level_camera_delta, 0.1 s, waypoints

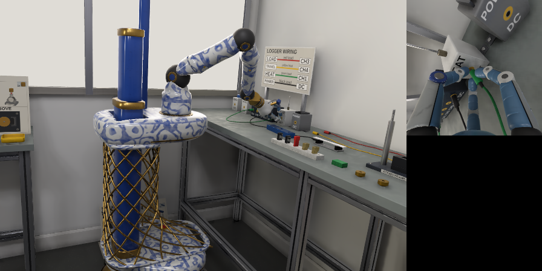R 420 296 1763, 76 51 41, -45 86 -24, 13, tips 0 -19 147, 12 3 143, -12 3 144. Base. Camera 1190, 2 23 97, 100 -7 0

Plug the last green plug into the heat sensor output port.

R504499503509500483487t500500500i485497492m515497492 B500499500
